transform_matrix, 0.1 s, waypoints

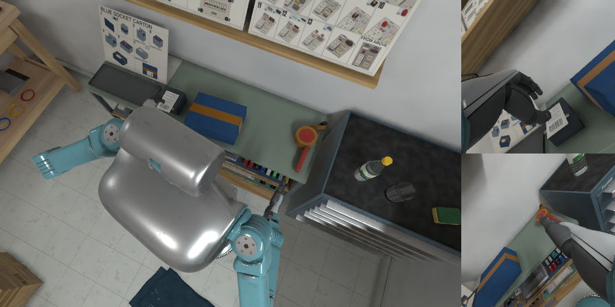R 249 -168 1050, 34 92 -22, 84 -40 -36, 30, tips 56 104 74, 27 144 96, 5 154 102. L 265 433 1031, 56 11 -82, -80 -17 -57, 40, tips 15 -19 124, 22 -74 125, 4 -74 125. Base. Camera -12 -210 2072, 26 21 -94, 61 -80 -1
right matrix: 0.420 0.843 0.337 0.249 0.061 -0.397 0.916 -0.168 0.906 -0.364 -0.218 1.050; gripper: 0.030; thumb: 0.056 0.104 0.074; index: 0.027 0.144 0.096; middle: 0.005 0.154 0.102
left matrix: 0.207 -0.803 0.558 0.265 -0.978 -0.174 0.113 0.433 0.006 -0.570 -0.822 1.031; gripper: 0.040; thumb: 0.015 -0.019 0.124; index: 0.022 -0.074 0.125; middle: 0.004 -0.074 0.125
base: 0.000 0.000 0.000

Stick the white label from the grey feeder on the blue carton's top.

right matrix: 0.412 0.849 0.330 0.248 0.067 -0.389 0.919 -0.170 0.909 -0.356 -0.217 1.050; thumb: 0.056 0.103 0.074; index: 0.027 0.143 0.097; middle: 0.005 0.153 0.102
left matrix: 0.210 -0.802 0.559 0.265 -0.978 -0.176 0.114 0.432 0.007 -0.571 -0.821 1.032; gripper: 0.041; thumb: 0.015 -0.018 0.124
base: -0.003 0.031 0.007
